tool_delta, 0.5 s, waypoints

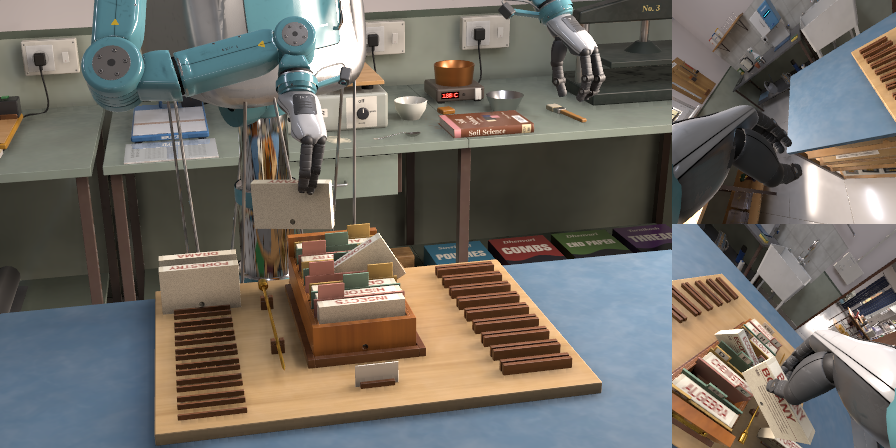R -54 467 1407, -7 100 0, 17 2 -99, 11, tips 20 34 124, 15 62 125, 3 58 124. L 423 410 1728, 0 100 0, -63 0 78, 29, tips 15 -25 124, 21 -69 125, 4 -69 125. Base. Camera 690, -1 36 93, 100 3 0

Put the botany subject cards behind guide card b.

R578484508501495500489t496535483i505476490m501491496 L500500500500500500500t500500500i500500500m500500500 B500500500
